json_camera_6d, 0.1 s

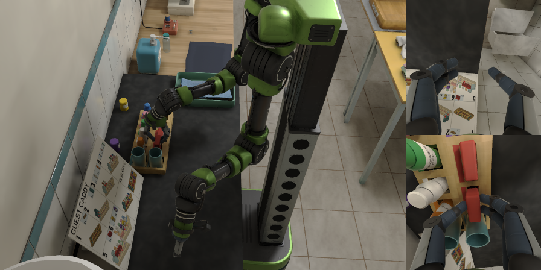R -195 16 1776, 1 69 72, 100 4 -5, 19, tips 0 -18 145, 12 18 147, -12 18 146. L -84 352 1337, -20 64 74, -6 74 -67, 55, tips 0 37 145, 12 -35 147, -12 -35 147. Base. Camera 1416, 2 -67 -74
{"right": {"position": [-0.195, 0.016, 1.776], "rotation": [0.059, -0.722, 0.689, 0.998, 0.039, -0.045], "gripper": 0.019, "thumb": [0.000, -0.018, 0.145], "index": [0.012, 0.018, 0.147], "middle": [-0.012, 0.018, 0.146]}, "left": {"position": [-0.084, 0.352, 1.337], "rotation": [0.978, 0.180, 0.107, -0.064, 0.743, -0.666], "gripper": 0.055, "thumb": [0.000, 0.037, 0.145], "index": [0.012, -0.035, 0.147], "middle": [-0.012, -0.035, 0.147]}, "base": [0.000, 0.000, 0.000]}

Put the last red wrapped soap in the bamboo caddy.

{"right": {"position": [-0.195, 0.016, 1.777], "rotation": [0.061, -0.722, 0.689, 0.998, 0.043, -0.043], "gripper": 0.005, "thumb": [0.000, -0.009, 0.143], "index": [0.012, 0.011, 0.144], "middle": [-0.012, 0.011, 0.144]}, "left": {"position": [-0.084, 0.351, 1.337], "rotation": [0.978, 0.181, 0.107, -0.064, 0.743, -0.667], "gripper": 0.056, "thumb": [0.000, 0.037, 0.145], "index": [0.012, -0.036, 0.147], "middle": [-0.012, -0.035, 0.147]}, "base": [0.000, 0.000, 0.000]}
